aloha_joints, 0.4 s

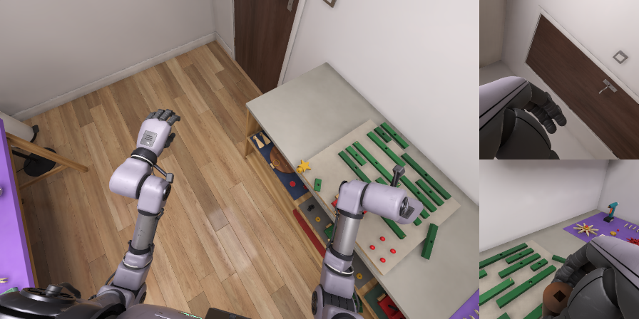R joints 4 7 115 -38 -101 104, 433 -432 277, 47 -15 -87, -29 -96 1, 31, tips 15 22 124, 22 67 125, 5 70 125, -12 42 56, -28 40 50. L joints -14 9 135 0 -40 0, 478 295 345, 69 8 -72, -73 12 -67, 42, tips 15 -18 124, 23 -76 125, 5 -75 125, -13 -76 122, -34 -76 109. Torso joints 645. Base. Head 13 69. Camera 214 13 882, 35 8 -93, 23 -97 0
[-0.248, 0.150, 2.351, -0.002, -0.704, 0.003, 0.44, 0.015, -0.018, 0.124, 0.023, -0.076, 0.125, 0.005, -0.075, 0.125, -0.013, -0.076, 0.122, -0.034, -0.076, 0.109, 0.065, 0.127, 2.003, -0.663, -1.760, 1.808, 0.32, 0.015, 0.022, 0.124, 0.022, 0.067, 0.125, 0.005, 0.070, 0.125, -0.012, 0.042, 0.056, -0.028, 0.040, 0.050, 0.645, 0.000, 0.000, 0.000, 0.233, 1.200]

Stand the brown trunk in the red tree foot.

[-0.248, 0.150, 2.350, -0.002, -0.704, 0.003, 0.44, 0.015, -0.018, 0.124, 0.023, -0.075, 0.125, 0.005, -0.075, 0.125, -0.014, -0.076, 0.122, -0.034, -0.076, 0.109, 0.044, 0.123, 1.967, -0.658, -1.720, 1.838, 0.16, 0.016, 0.035, 0.122, 0.022, 0.063, 0.124, 0.005, 0.062, 0.123, -0.012, 0.043, 0.056, -0.027, 0.039, 0.051, 0.645, 0.000, 0.000, 0.000, 0.233, 1.200]
